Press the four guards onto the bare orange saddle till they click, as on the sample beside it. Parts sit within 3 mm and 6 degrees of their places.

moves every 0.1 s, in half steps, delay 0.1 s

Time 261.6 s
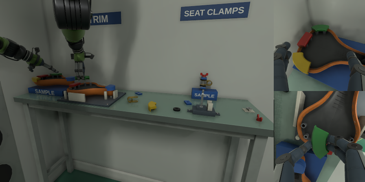C516 R419544476502600500509500400030t500476645i512523647m488523646e452476378 L354537491491558581599512503126t500575645i512426647m488426647e354477364

R514512554499494502500
R514516554
R512518549499496502500
R510522538
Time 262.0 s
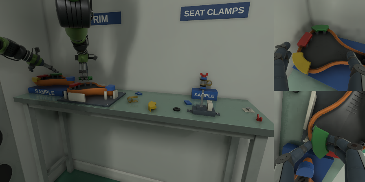C516 R421547485501600500512499401030t500476645i512523647m488523646e450474386 L354537491491558581599512503126t500575645i512426647m488426647e354477364

R508524525498498501500
R505524512500498500500
R503522505
R502520499
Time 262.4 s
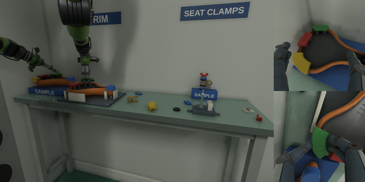C516 R422551489500600499513499401030t500476645i512523647m488523646e449472393 L354537491491558581599512503126t500575645i512426647m488426647e354477364

R501518498
R501512498
R501508498
hold
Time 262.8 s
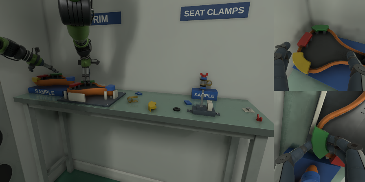C516 R422554489501600499514499401030t500476645i512523647m488523646e449471394 L354537491491558581599512503126t500575645i512426647m488426647e354477364

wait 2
R501502498t500507498i500493498m500494498
Rt500501500i500500501m500500501
Rt500498500i500501500m500501500
Rt500497500i500503500m500502500
Rt500496500i500503500m500503500
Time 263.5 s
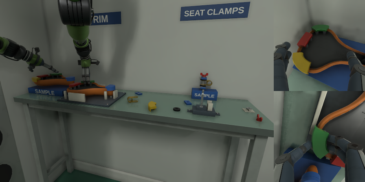C516 R422554489501600499514499401034t500474645i512525647m488525647e448471394 L354537491491558581599512503126t500575645i512426647m488426647e354477364

Rt500495500i500506500m500506500
Rm500505500
Rt500497500m500503500
hold
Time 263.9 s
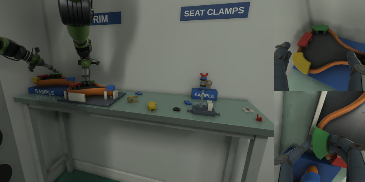C516 R422555489501600499514499401044t500469645i512530647m488530647e448471394 L354537491491558581599512503126t500575645i512426647m488426647e354477364

hold
R501496498
R501492498501500496500
R501482498504500493500
R499468496509500488500
